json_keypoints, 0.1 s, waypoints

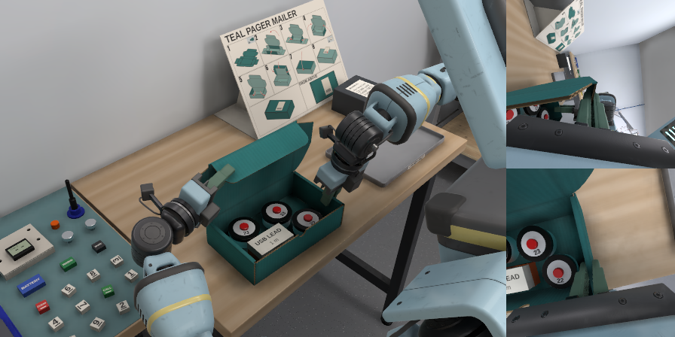R 482 -83 59, 26 -2 -97, -8 -100 0, 9. L 577 137 203, 15 -98 10, -40 3 92, 2. Base. Camera 0 658 824, 55 -56 -62, -71 -70 1
{"right": {"points": [450.9, -80.2, 175.3, 482.9, -68.5, 59.4, 480.5, -97.1, 59.4]}, "left": {"points": [559.7, 255.2, 191.4, 572.8, 137.5, 213.3, 581.7, 136.8, 192.9]}, "base": [0.0, 0.0, 0.000]}

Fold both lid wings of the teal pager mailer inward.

{"right": {"points": [451.9, -79.1, 172.7, 483.1, -72.5, 56.6, 481.3, -92.4, 56.7]}, "left": {"points": [576.5, 254.9, 164.8, 580.0, 137.6, 191.9, 594.6, 136.6, 178.1]}, "base": [0.0, -0.3, 0.000]}
